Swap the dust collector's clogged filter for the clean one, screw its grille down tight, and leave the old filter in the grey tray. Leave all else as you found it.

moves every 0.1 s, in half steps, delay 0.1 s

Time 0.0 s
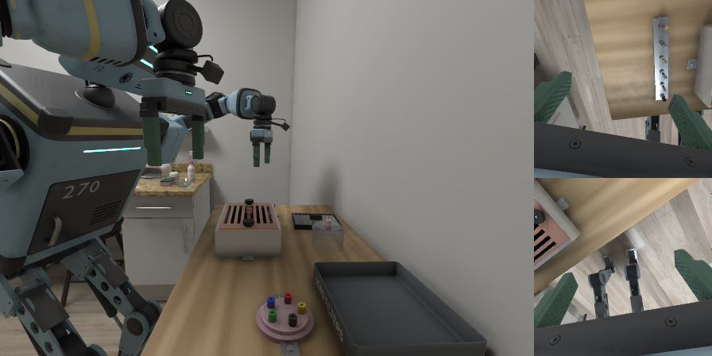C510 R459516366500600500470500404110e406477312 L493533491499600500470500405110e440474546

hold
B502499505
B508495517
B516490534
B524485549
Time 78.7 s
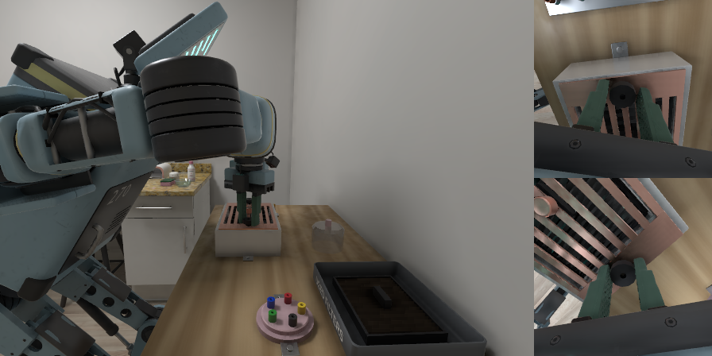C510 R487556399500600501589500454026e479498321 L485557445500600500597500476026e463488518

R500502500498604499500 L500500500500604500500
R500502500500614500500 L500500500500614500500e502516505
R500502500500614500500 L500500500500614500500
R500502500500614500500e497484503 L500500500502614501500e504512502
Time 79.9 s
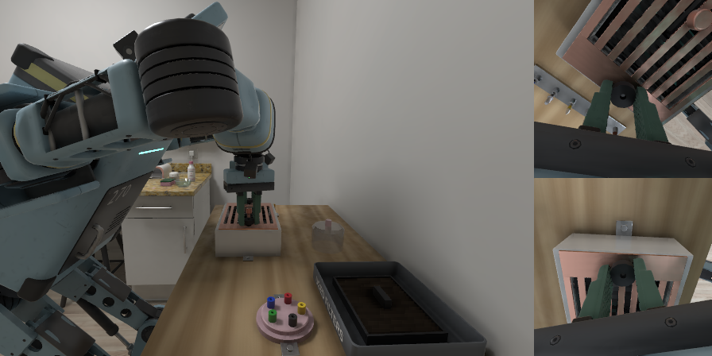C510 R487556398500600500403500476025e478491322 L485557445500600499411500454025e465497520

R501502503500612500500 L500500500503612499500
R501502503500614500500 L500500500503614499500
R501502503500614500500e496482505 L500500500503614499500e503506499
R501502503500614500500 L500500500501614498500
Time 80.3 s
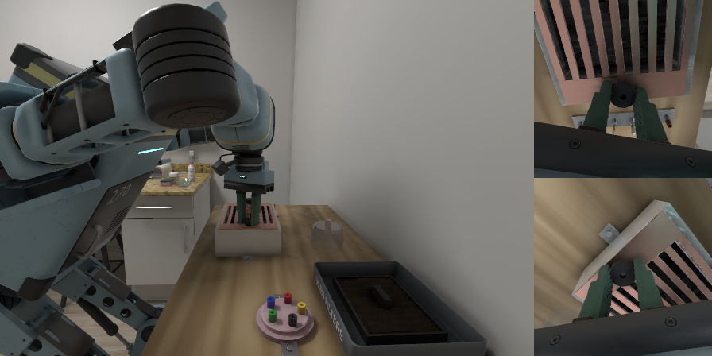C510 R487556398500600500417500555025e478488323 L485557445500600500406500535025e465500520

R501502503500614500500 L500500500501614498500
R501502503500614500500e496480505 L500500500501614498500e503506499
R502500501500614500500 L500500500501614498500
R502500501500606500500 L500500500501606498500
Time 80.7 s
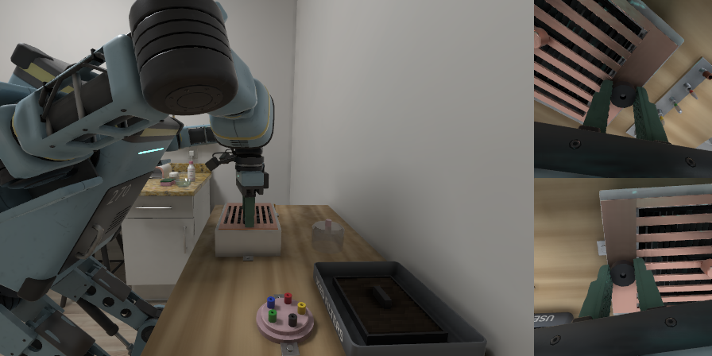C510 R487556399500600500485500599025e476484324 L485557445500600500463500593025e465501520

R502500501500568500500 L500500500501568498500
hold
L500500500500504500500
hold
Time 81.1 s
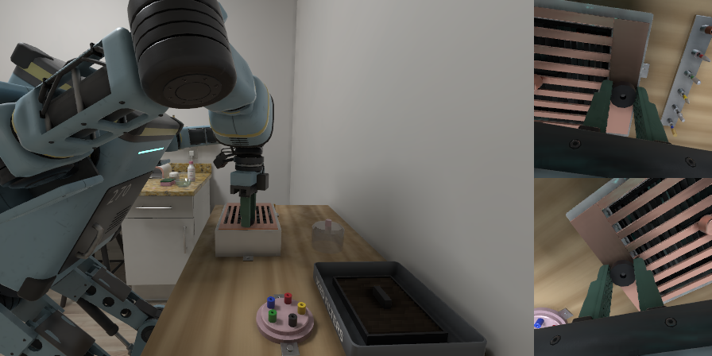C510 R487556399500600500525500597025e476482324 L485557445500600500503500600025e465503520

hold
R502500501500454500510e501504498 L500500500500454500510e496488498
R502500501500408500500 L500500500500406500500
R502500501500386500500 L500500500500386500500
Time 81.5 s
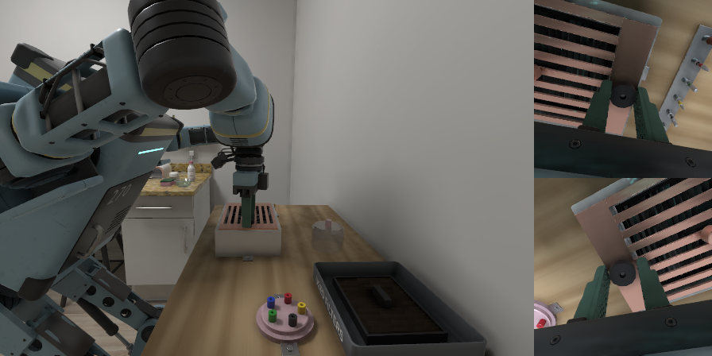C510 R487556399500600500504500600035e476482324 L485557445500600500481500598033e465502520

R500500500501386498500e504518495 L500500500498386499500e498490499
R500502500501386498500 L502500501498388499500
R500500500500386500500 L500500500498386499500
R500500500500386500500e503514497 L500500500499386502500e499488497
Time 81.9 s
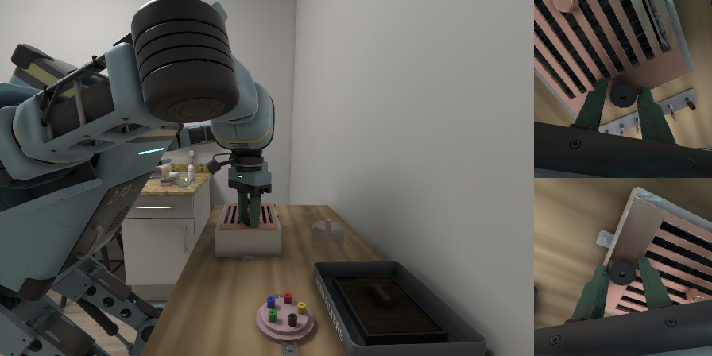C510 R487556399500600500428500569035e477486323 L485557445501600500414501552035e465500520

R500500500500386500500 L500500500499386502500
R500500500500388500500 L500500500500386500500
R500502500500386500500e503514497 L500500500498386499500e498490499
R500500500500386500500 L500500500498388499500
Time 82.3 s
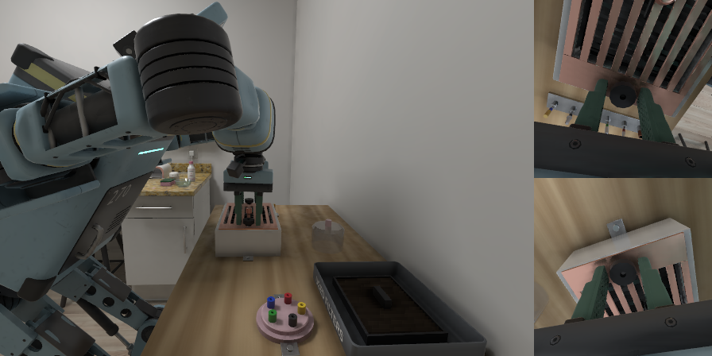C510 R487556399500600500400500493035e478490322 L485557445500600500405500470035e465498519

R500500500500388500500 L500500500498388499500e497488501
R501500498500388500500 L500500500499386502500
R501500498500386500500 L500498500499386502500e498488499
R500500500500386500500e502510501 L500500500500386500500
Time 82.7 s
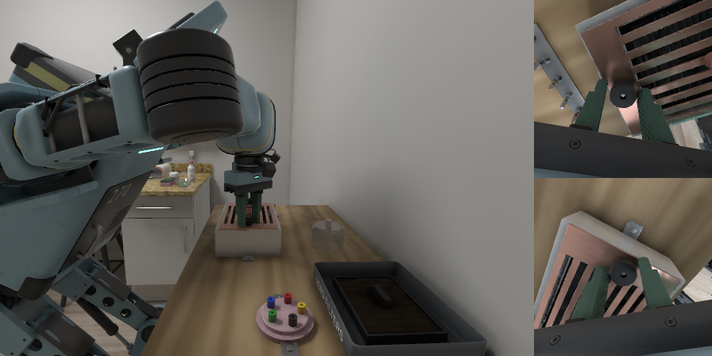C510 R488556399500600500438500421035e479493322 L485557445500600500458500409035e465496519

R500500500500386500500 L500500500498386499500e497484497
R500500500500386500500 L500500500498386499500
R500500500500386500500 L500500500498386499500
R500500500500386500500e502510501 L500502500500388500500e499488497
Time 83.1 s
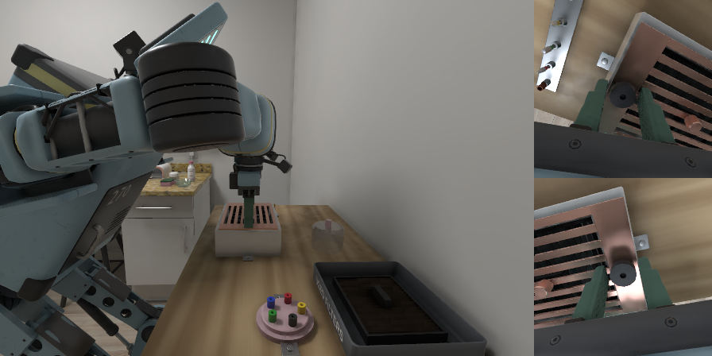C510 R487556399500600500517500401035e479495321 L485557445500600500539500408035e464493519

R500500500500386500500 L500500500500386500500
R500500500500388500500 L500498500498388499500e495478496
R500502500500402500480 L500500500498402499480
R500500500500478500500e499494502 L500500500500478500500
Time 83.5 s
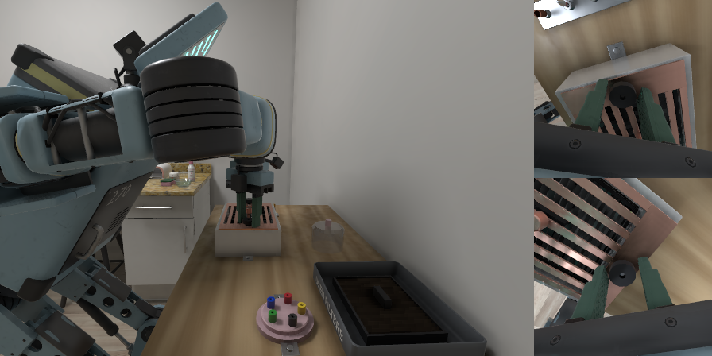C510 R488556399500600500584500446034e479498321 L485557445501600500594499466035e464490518

R500500500498564499500 L500500500500564500500
R500500500500606500500 L501500498500606500500
R500500500500614500500 L501500498502614501500e504514502
R500500500498614499500 L501500498502614501500
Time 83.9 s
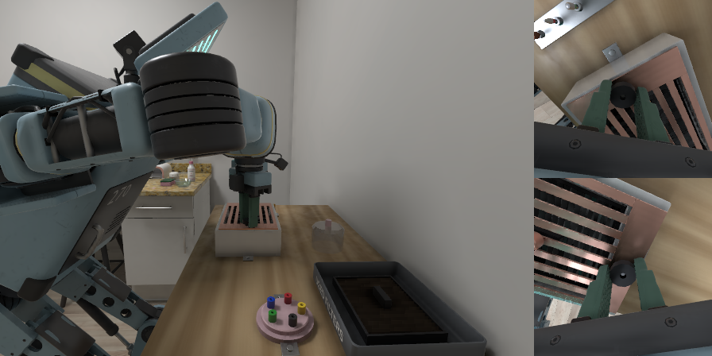C510 R487557399500600500554500416027e479497321 L485557445501600500571499430027e464491518

R500500500500614500500e497484501 L500500500502614501500
R500500500500616500500 L500500500502614501500
R500500500500614500500 L500500500502614501500e503510497
R500500500500614500500 L500500500503614499500
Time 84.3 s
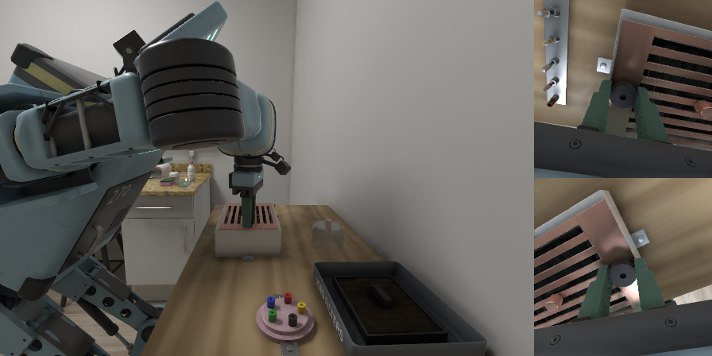C510 R487557399500600500473500404027e479495321 L485557445500600499496499400027e464494519

R500500500500614500500e497482503 L500500500503614499500
R499500502500612500500 L500500500503612499500
R499500502500612500500 L500500500503612499500e503508499
R499500502500614500500 L500500500503614499500
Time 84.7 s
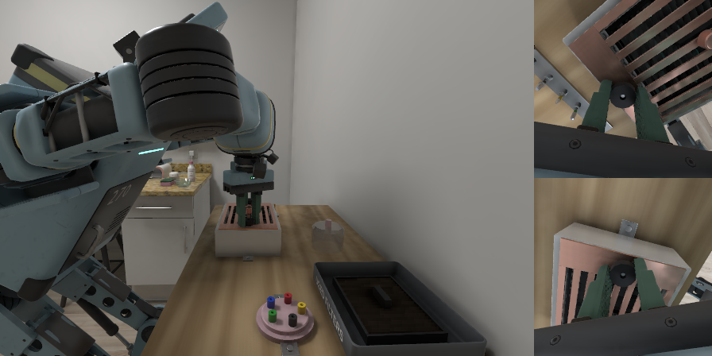C510 R487557398500600500411500455027e478492322 L485557445500600499423499436027e465497520

R499500502500614500500e497484503 L500500500503614497500e505502498
R501500503500614500500 L500500500503614497500
R501500503500614500500e496480505 L500500500501616498500
R501500503500614500500 L500500500501614498500
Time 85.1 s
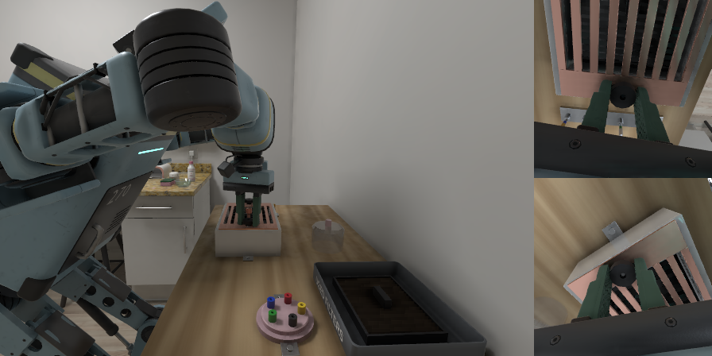C510 R487557398500600500407500537027e478489322 L485557445500600500401500515027e465499519

R501500503500614500500 L502500501501614498500e501504498
R501500503500614500500 L502500501500614500500
R502500501500614500500 L502500501500614500500
R502500501500614500500e493478506 L502500501501614498500e500508500
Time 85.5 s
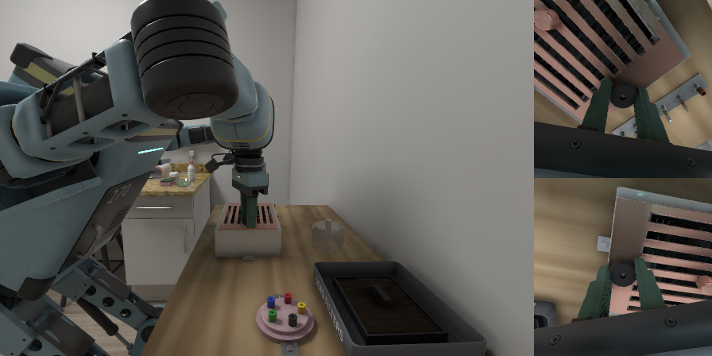C510 R487557398500600500465500594027e477485323 L484557445500600500445500583027e465501519

R502500501500598500510 L502500501501598498510
R502500501500522500508 L502500501500522500508
R502500501500438500500 L500500500500436500500e500494500
R500500500500396500500e505516493 L500500500500394500500
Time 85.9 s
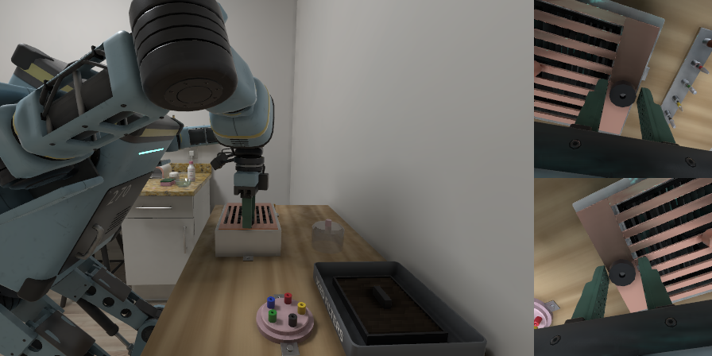C510 R487557399500600500503500600035e476482324 L485557445500600499480501598035e465502520

R498498499500386500500 L498500499500386500500
R500498500500386500500 L501500498498386499500
R500504500500386500500e504518495 L500504500497386501500
R502500501500386500500 L502500501500388500500
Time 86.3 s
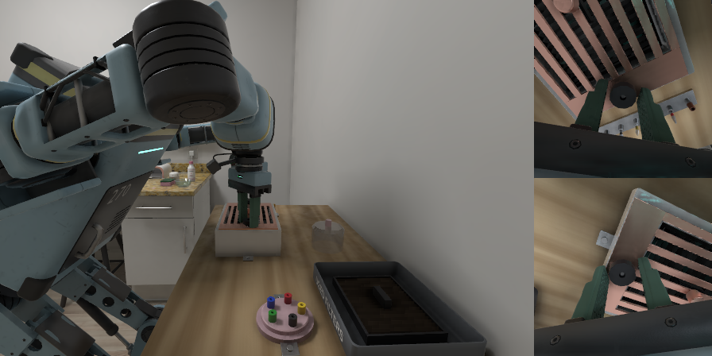C510 R487557399500600500428500570035e477487323 L485557445501600500414501551035e465500519

R500500500500386500500 L500498500500386500500e498486499
R500500500500386500500 L498500499498386499500
R500500500500386500500e502514496 L500500500497386501500e500484500
R500502500500386500500 L500500500497386501500
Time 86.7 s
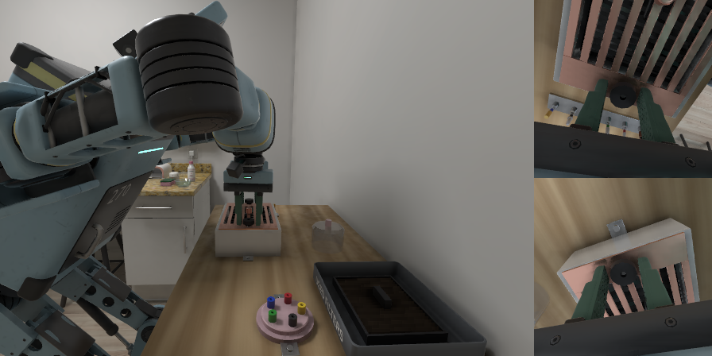C510 R487557399500600500400500493035e478490322 L485557445501600500404501471035e465498519

R500500500500386500500e502510496 L500498500500386500500
R500500500500386500500 L500500500500386500500
R500500500500386500500 L500500500498386499500
R500500500499386502500e502514496 L500502500497386501500e497486501
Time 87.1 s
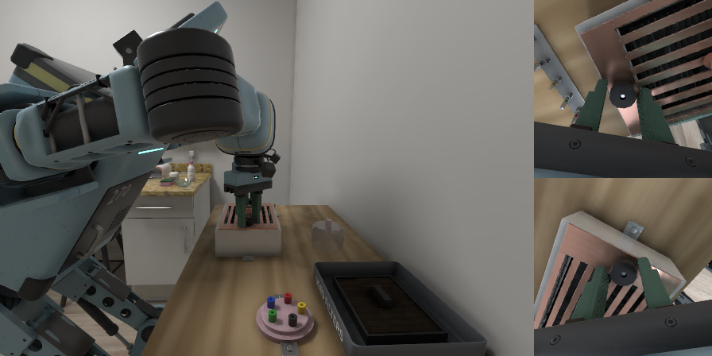C510 R487557399500600500438500421035e479493322 L485557445501600500458500409035e465496519

R500500500500386500500 L500500500497386501500
R500500500500386500500 L500500500500386500500
R500500500500386500500e503506499 L500500500500386500500e497484497
R500500500500386500500 L500500500498386499500
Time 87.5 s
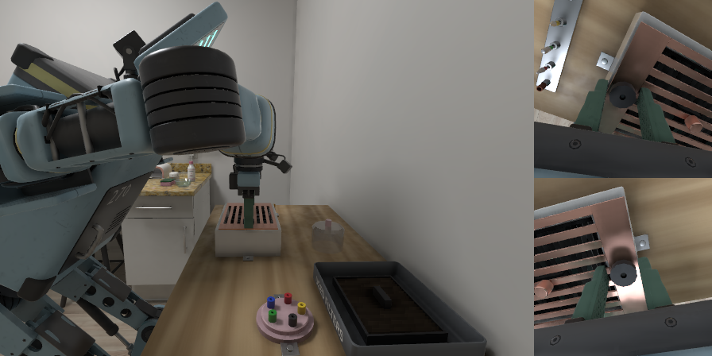C510 R488557399500600500517500401035e479496321 L485557445500600500539500408035e464493519

R500500500500386500500 L500498500498386499500
R498502499500386500500 L498500499497386501500
R500500500500394500500e502506501 L500500500499394502500e497484497
R500500500500432500500 L500500500500432500500
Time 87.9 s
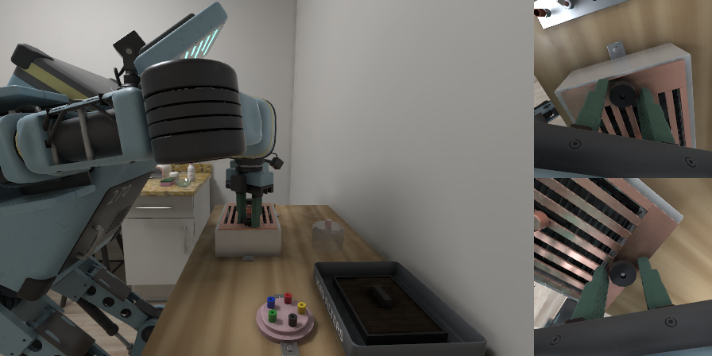C510 R487557399500600500584500446035e480499321 L485557445500600499594500467035e464491518

hold
R500500500500496500500
L500500500500500500500
hold
hold
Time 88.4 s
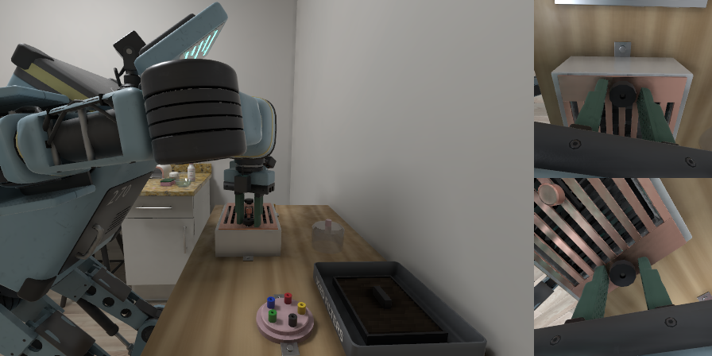C510 R487557399500600500593500465035e480499321 L485557445500600500599500487035e463489518

R500500500500546500480 L500500500500546500480
R500500500500594500500 L500500500500594500500
R500500500500614500500e498484504 L501502503502614501500e502516505
R500500500498614499500 L502500501502614501500
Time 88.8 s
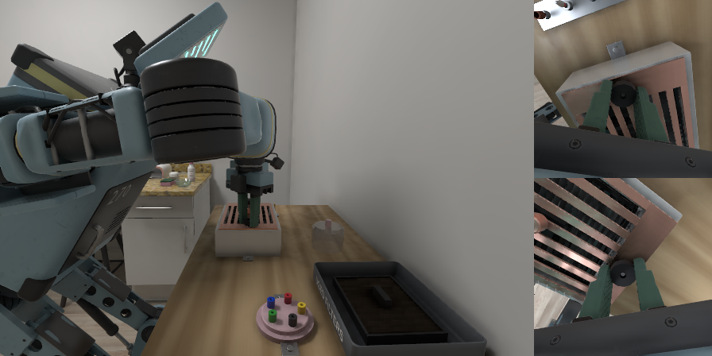C510 R487557399500600501570501428025e479498321 L484557445500600500584500446025e464491518

R500500500498612499500 L502500501502612501500e503508499
R500500500500614500500 L502500501503614499500
R500500500500614500500e498488504 L502500501503614499500
R500500500500614500500 L502500501503614499500
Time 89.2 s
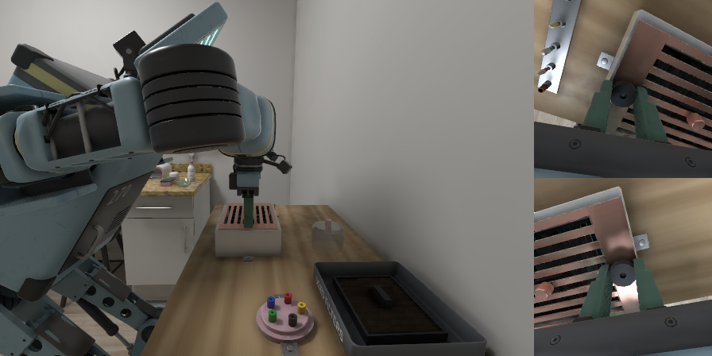C510 R487557399500600500494500400025e479496321 L484557445500600500516500401025e464493519

R500500500500614500500e497484503 L503500499503614499500e504510502
R500500500500614500500 L503500499503614499500
R499500502500614500500 L503500499503614499500e503508499
R499500502500614500500e498484506 L503500499503614499500
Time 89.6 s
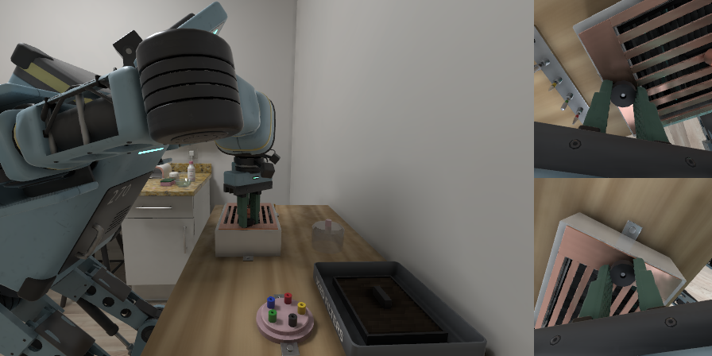C510 R487557399500600500421500438025e479493322 L484557445500600499437499422025e465497519

R499500502500612500500 L503500499501612498500
R499500502500614500500 L501500498501614498500e502510501
R501500503500614500500 L501500498501614498500
R501500503500614500500e497482503 L501500498501614498500e503506499
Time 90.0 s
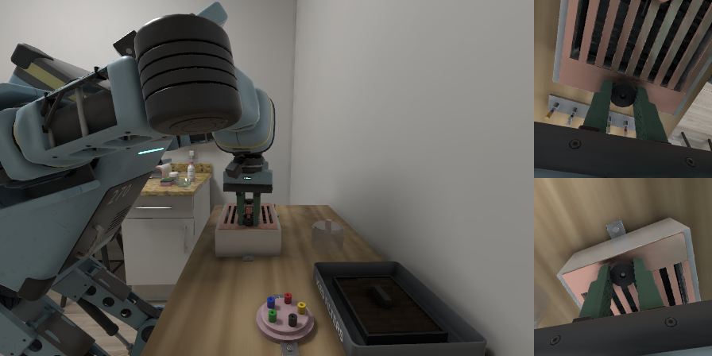C510 R487557398500600500401500517025e478490322 L485557445500600500400500494025e465499519

R501500503500614500500 L501500498501614498500
R502500501500614500500e495478507 L501500498501614498500e503504499
R502500501500614500500 L501500498501614498500
R502500501500614500500 L501500498501614498500
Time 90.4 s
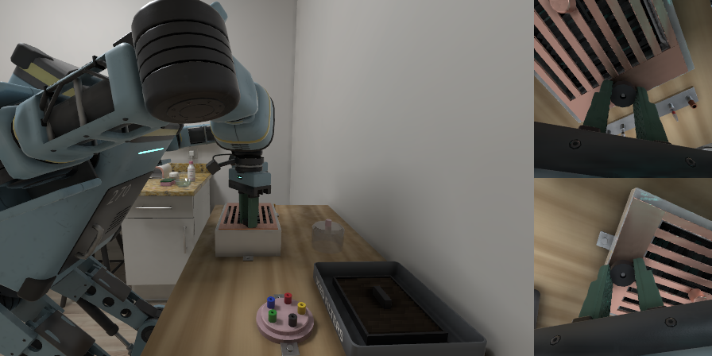C510 R487557398500600500446500584025e477486323 L485557445500600500429500570025e465501520

R502500501500614500500e495482507 L501500498500614500500e498506499
R502500501500598500510 L500500500500598500510
R502500501500520500500 L500500500500520500500
R502500501500438500500 L500500500500438500500
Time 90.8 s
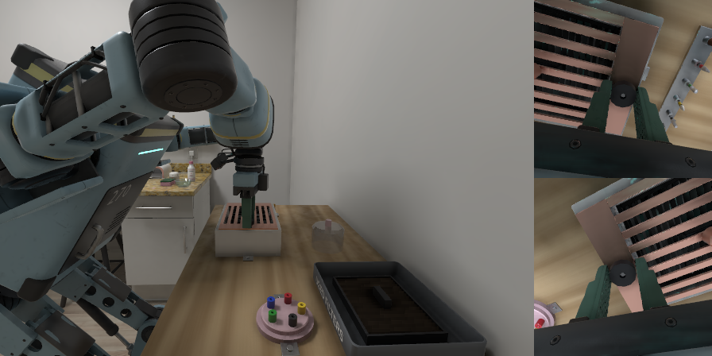C510 R487557399500600500515500599035e476483324 L485557445500600499492501600033e465502520

R500500500500396500500e504514495 L500500500500396500500e499488497
R500500500500386500500 L500500500500388500500
R498500499500384500500 L500500500500386500500
R500502500500388500500e503516493 L500502500498386499500e500490500
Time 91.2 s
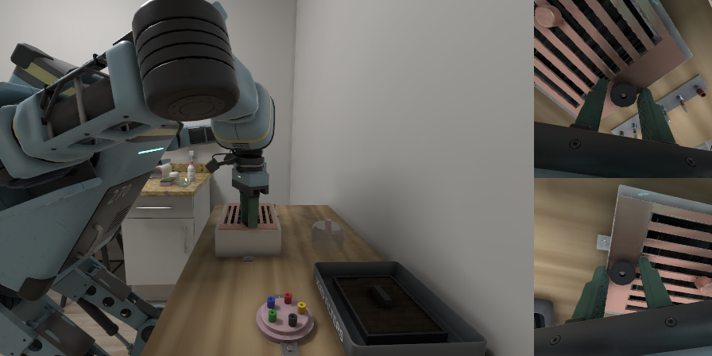C510 R487557399500600500444500583035e477485323 L485557445500600500427500568035e465501519

R500500500500388500500 L500500500498386499500
R500500500500386500500 L500498500498386499500
R500500500500386500500e502514494 L500500500499386502500e501486498
R500500500500386500500 L500502500499386502500
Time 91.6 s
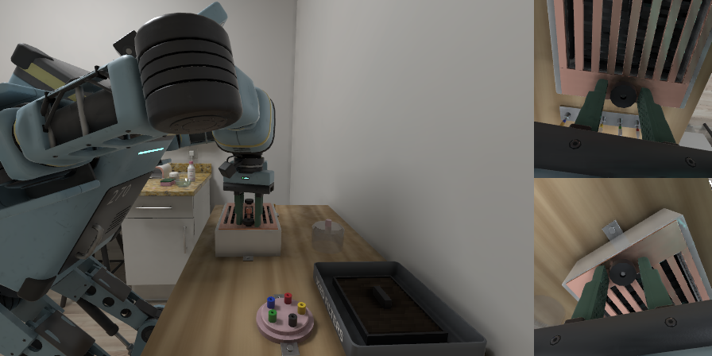C510 R487557399500600500401500514035e478490322 L485557445501600500400501491035e465499519

R500500500500386500500 L500500500498386499500
R500500500500386500500e502512496 L498500499498386499500e500492500
R500500500500386500500 L500500500500386500500
R500500500500386500500 L500500500499386502500e500488496
